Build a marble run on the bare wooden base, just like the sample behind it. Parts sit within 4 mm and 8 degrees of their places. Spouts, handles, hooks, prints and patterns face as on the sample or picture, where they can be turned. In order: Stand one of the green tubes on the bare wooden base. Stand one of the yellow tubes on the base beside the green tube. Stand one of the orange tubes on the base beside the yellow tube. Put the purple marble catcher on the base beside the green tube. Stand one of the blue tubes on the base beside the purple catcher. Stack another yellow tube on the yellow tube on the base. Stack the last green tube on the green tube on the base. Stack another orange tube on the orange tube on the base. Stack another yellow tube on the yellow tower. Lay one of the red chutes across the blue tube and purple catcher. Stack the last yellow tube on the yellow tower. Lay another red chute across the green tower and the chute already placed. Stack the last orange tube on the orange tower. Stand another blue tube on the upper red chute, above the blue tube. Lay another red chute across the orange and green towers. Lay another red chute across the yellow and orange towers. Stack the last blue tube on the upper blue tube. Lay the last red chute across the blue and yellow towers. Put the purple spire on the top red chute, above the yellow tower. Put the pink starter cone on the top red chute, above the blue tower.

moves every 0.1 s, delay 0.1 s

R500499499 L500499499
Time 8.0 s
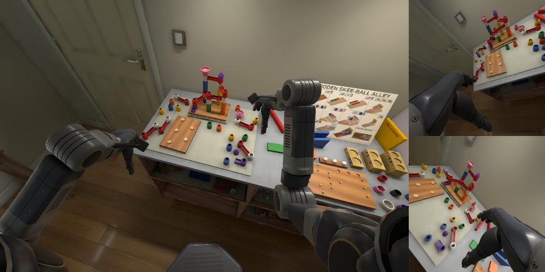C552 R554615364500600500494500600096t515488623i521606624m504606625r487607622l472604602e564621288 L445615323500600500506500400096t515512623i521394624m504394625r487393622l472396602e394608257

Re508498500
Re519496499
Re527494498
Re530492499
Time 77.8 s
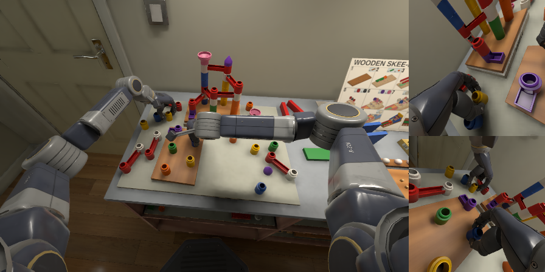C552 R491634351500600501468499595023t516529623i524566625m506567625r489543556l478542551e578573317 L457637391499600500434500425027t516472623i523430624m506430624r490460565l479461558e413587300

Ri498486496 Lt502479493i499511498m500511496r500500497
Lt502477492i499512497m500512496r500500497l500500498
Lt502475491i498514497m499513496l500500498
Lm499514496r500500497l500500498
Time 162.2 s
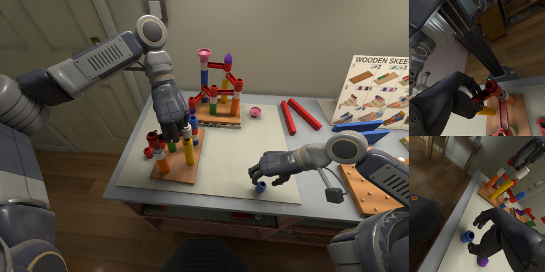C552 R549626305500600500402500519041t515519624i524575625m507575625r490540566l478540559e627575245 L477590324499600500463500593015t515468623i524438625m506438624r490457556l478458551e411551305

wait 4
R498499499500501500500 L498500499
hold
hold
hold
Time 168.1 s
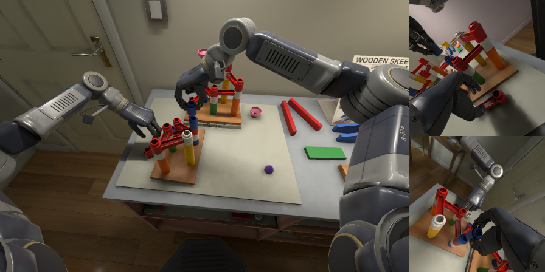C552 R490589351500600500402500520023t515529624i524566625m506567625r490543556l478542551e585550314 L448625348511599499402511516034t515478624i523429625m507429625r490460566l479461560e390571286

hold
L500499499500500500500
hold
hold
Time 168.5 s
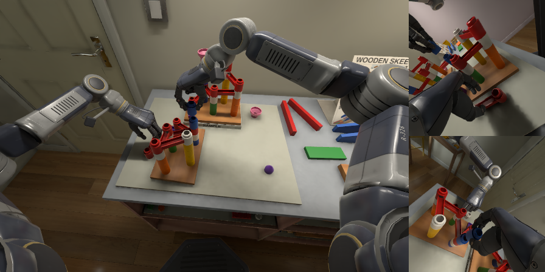C552 R490589351500600500402500520023t515529624i524566625m506567625r490543556l478542551e585550314 L448626348510599499402510516034t515478624i523429625m507429625r490460566l479461560e390571286

hold
hold
hold
R502499499 L502499499
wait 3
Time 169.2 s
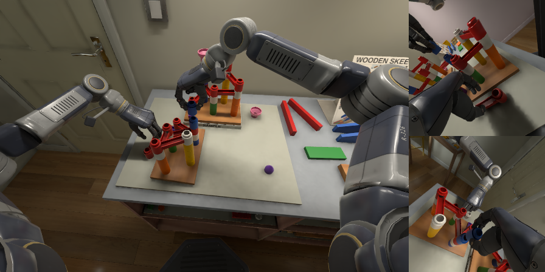C552 R491588351500600500402500520023t515529624i524566625m506567625r490543556l478542551e585550314 L448626348510599499402510516034t515478624i523429625m507429625r490460566l479461560e390571286

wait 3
R501504498 L501503501
R502509497501500501500 L500507503499499500500
R502511498 L500512502
R502511498 L501515500
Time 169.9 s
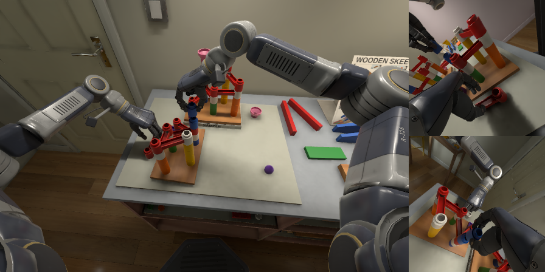C552 R491591351499600501402499520023t515529624i524566625m506567625r490543556l478542551e586552314 L448628350510599498402511515034t515478624i523429625m507429625r490460566l479461560e392573287

R501510498 L501517499e503506501
R500508498 L500516499
R501507499t504529489 L501512499t500494499i500503499m500503499r500500499l500500499
R501508499 L501507499t500497500i500504500m500504500r500499500l500499500
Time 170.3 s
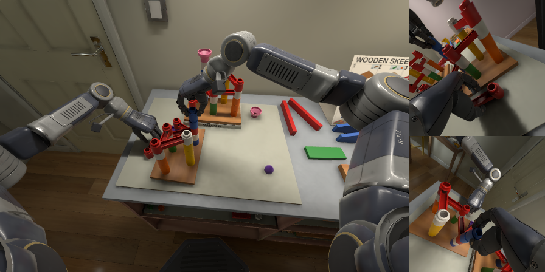C552 R491595351499600501402499520023t515529624i524566625m506567625r490543556l478542551e587555314 L448635350510599498402511515034t515478624i523429625m507429625r490460566l479461560e393575287

R502510499 Lt500496500i500504500m500505500r500500501l501500500
R502510499 L500500499t500501500i500499500m499500500r500500501l500500501
Re500500500 Lt501490498i500504499m500504498r500500499l500500499
R502507499499500499500 Lt500498500i500503500m500503500r500500499l500500499
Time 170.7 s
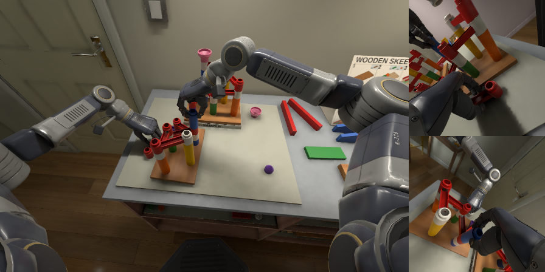C552 R491597351498600501402498520022t516529624i524565625m506567624r490543556l478542551e587556314 L448636350510599498402511515027t515474624i523432625m506433625r490460566l479461560e393576288

Lt500498501m500504501l501500500
Lt499503501i500498501m500499501r500500501l500500501
Lt501488497i499505499m500505498r500500499l500500499
Lt502477492i499511497m499510496r500500497l500500497
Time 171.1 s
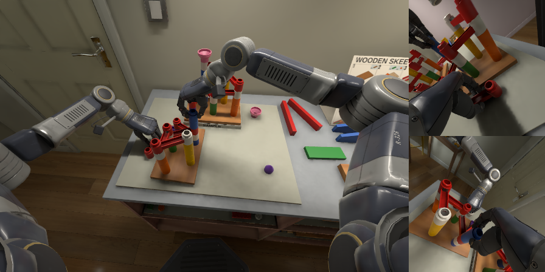C552 R491597351499600501402499520022t516529624i524565625m506567624r490543556l478542551e587555314 L448636350510599498402511515021t515471624i523434625m506435625r490460566l479461560e393576288

Lt502477492i499512496m499511495
Lt502475490i499514495m499513494r500500497l501499497
Lt503474489i498514495m500513494r500500497
Lt503473489m500513495l501499498
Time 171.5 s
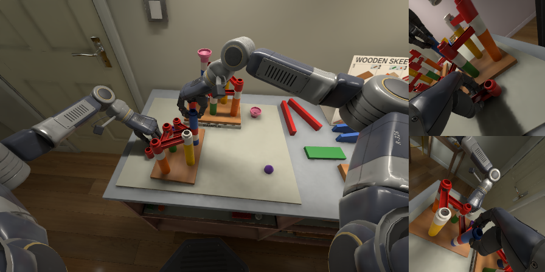C552 R491597351499600501402499520022t516529624i524565625m506567624r490543556l478542551e587555314 L448636350510599498402511515015t515467623i524437625m506437624r490460562l479460556e393576288

Lr500500497l500500498
Ll500500498
Lt503474490r500499497l500500498
Lt502476490i499512496m499512495l500499498
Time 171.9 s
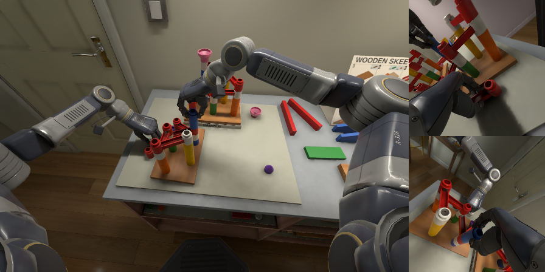C552 R491597351499600501402499520022t516529624i524565625m506567624r490543556l478542551e587555314 L448636350510599498402511515015t515467624i523437625m506437625r490459558l479460553e393576288

Lt502477491
Lt502478491m499511495r499499499l500499499
Lt502478492i498511497l500499499
L500500500t502479492m500511496r499499499
Li498510497m500510496r500499499
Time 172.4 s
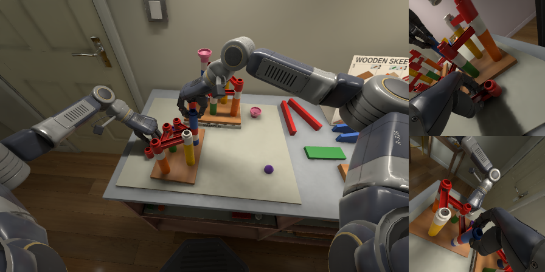C552 R491597351499600501402499520022t516529624i524565625m506567624r490543556l478542551e587555314 L448636350510599498402511515015t515467624i524437625m506437625r490458557l478458551e393576288

L501500500t502480493
Lt502481493r500499499
Rt502522493i498489497m500490497
R501504499t501508498i499496499m500496499
R501501499500500500500t500499500i500501500m500501500
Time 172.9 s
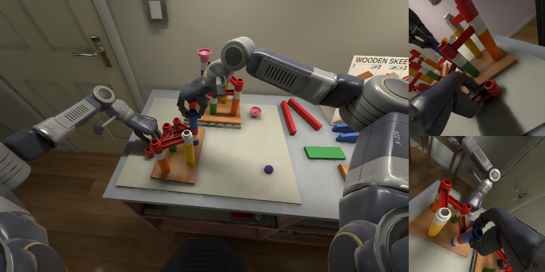C552 R491597351499600501402499520023t516528624i524566625m506567624r490543556l478542551e587555314 L448636350510599498402511515015t515467624i523437625m507437625r490457556l478458551e393576288

R501500499t500498500i500502500m500502500
R501500499t500497500i500503500m500503500 L500497499
R501499499t500496500i500504500m500504500 L500488499
R501495498t500492500i500508500m500508500r500499502l500498504 L501477499
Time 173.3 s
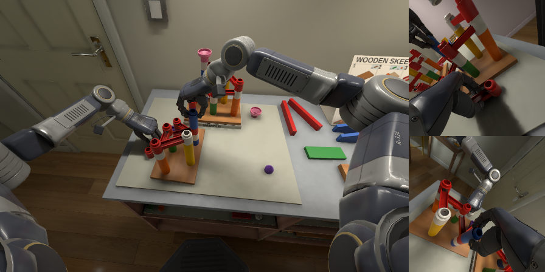C552 R491597351499600501402499520029t515525624i524569625m506570625r490543556l478542551e587555314 L448636350510599498402511515015t516467624i523437625m507437625r490457556l478458551e392575287

R501486498i500506500m500505500r500498506l500499503 L501464498e496482500
R501476498r500499504l501498506 L501454498e496475501
R501463498l501500503 L504449498e498473503
R505458497r500500502l500500503 L507448497e500474504
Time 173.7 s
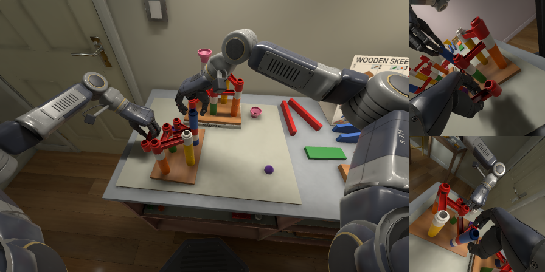C552 R491590351499600501402499520042t515518624i524575625m506576625r490541561l478540556e586550314 L448619350510599498402511515015t516467624i523437625m507437625r490457556l478458551e390566287

R520477491l500500502 L512449496e502475505
R536503484r500500502 L518451495e504479505
R544520482r500500502 L527456493e506480506
R544526481r500500502l501500501 L534461491e508479507
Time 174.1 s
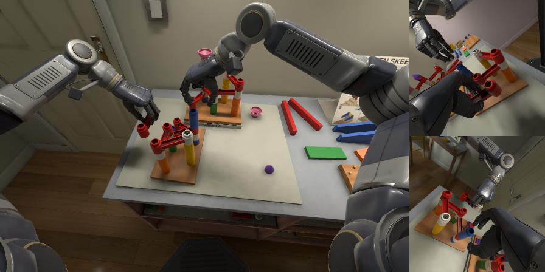C552 R502584347499600501402499520043t515518624i524575625m506576625r490541563l478540558e598551307 L454598348510599498402511515015t516467624i523437625m507437625r490457556l478458551e392555288

R543528481499500499500r500500502 L540469489e511483510
R542528482 L544476488e514487513
R541528482r500499501l500499501 L544482488e515488513
R541527481r500499501 L543485488e515489512
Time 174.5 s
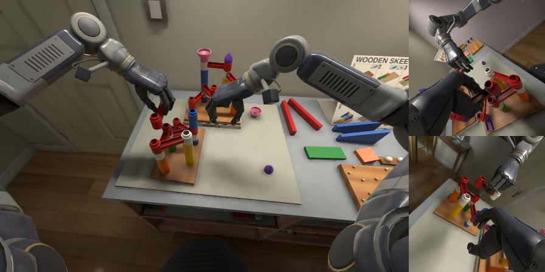C552 R520596339499600501402499520043t515518624i524575625m506576625r490541565l479540559e612560293 L472585344510599498402510515015t516467624i523437625m507437625r490457556l478458551e396548293

R542527481 L537489490
R542527482e520521461 L530493492
R541527482e517520459 L519498494
R540527482e513518459 L510502496
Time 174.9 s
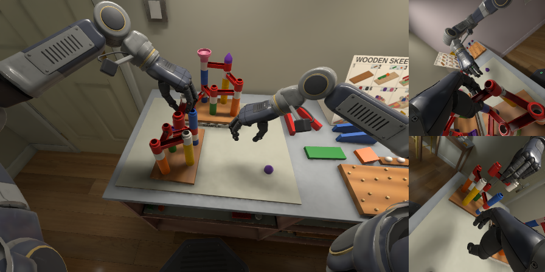C552 R538608332499600501402499520043t515518624i524575625m506576625r490540566l478539560e622569275 L487581341510599498402510515015t516467624i523437625m507437625r490457556l478458551e401545297

R538526483e509518461 L504503497
R536525483e506514464
R530522486499500499500e503512472
R522519490e501510480
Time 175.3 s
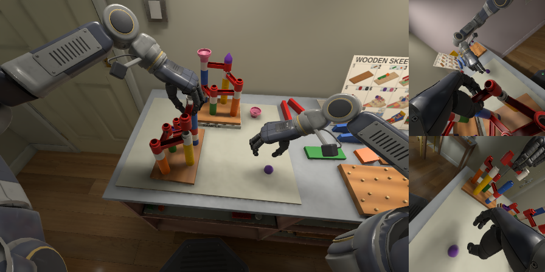C552 R555619325499600500402499520043t515518624i524575625m506576625r490540566l478539560e625576259 L489582340510599498402510515015t516467624i523437625m507437625r490457556l478458551e402546298

R513515494
R506510497
R502505498
hold
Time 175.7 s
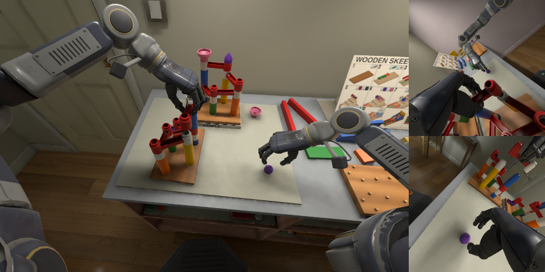C552 R560625323500600500402500520043t515518624i524575625m506576625r490540566l478539560e625579255 L489582340510599498402511515015t516467624i523437625m507437625r490457556l478458551e402546298

R500500499
hold
hold
R499499499
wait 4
R499499499
R498499499 L499499498
hold
